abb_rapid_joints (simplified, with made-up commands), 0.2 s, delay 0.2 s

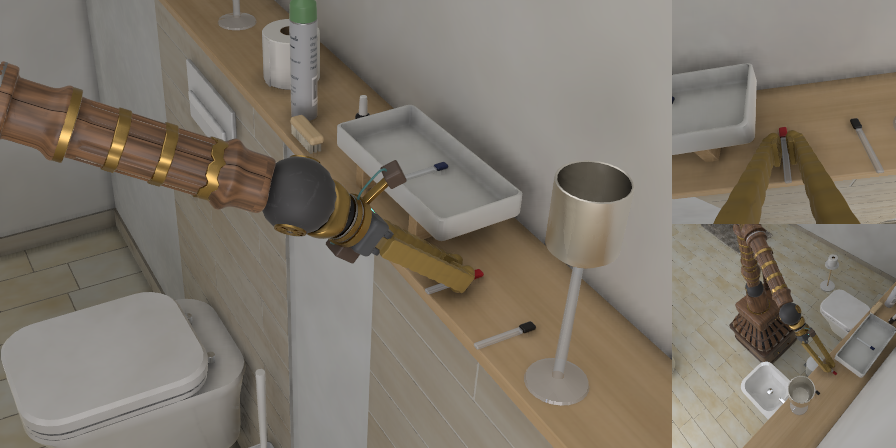R joints 21 8 106 42 25 -54, 889 -232 25, 76 1 -65, 2 -100 0, 8. Camera 218 -1172 934, 37 72 -59, 89 -45 1
MoveAbsJ [20.7,8.0,105.6,42.2,24.7,-53.9], v10, fine, tool0;
g_MoveTo 8.1;

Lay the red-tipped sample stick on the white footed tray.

MoveAbsJ [21.6,7.9,103.6,40.5,26.8,-52.4], v100, fine, tool0;
g_MoveTo 8.8;
